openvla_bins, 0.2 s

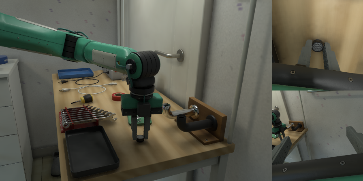R -107 25 27, 74 -14 66, 68 17 -72, 110. L 12 129 650, -2 95 32, 98 -3 17, 23. Camera 354, 1 -95 -32

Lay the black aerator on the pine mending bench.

128 128 128 128 128 128 255 128 131 130 128 128 128 0
